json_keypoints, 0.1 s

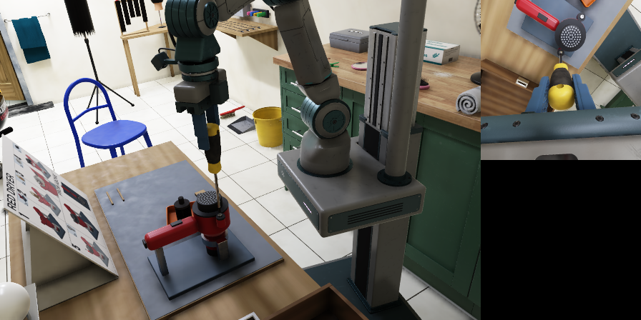R 430 276 333, 1 -1 -100, -64 -77 0, 31. Base. Camera 514 949 647, -18 -86 -48, -96 25 -9
{"arm": {"points": [429.4, 277.0, 453.4, 446.3, 296.0, 333.4, 413.6, 256.6, 333.5]}, "base": [0.0, 0.0, 0.000]}

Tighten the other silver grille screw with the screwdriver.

{"arm": {"points": [429.8, 276.5, 453.4, 434.1, 296.8, 333.4, 427.1, 255.7, 333.5]}, "base": [0.0, 0.1, 0.000]}
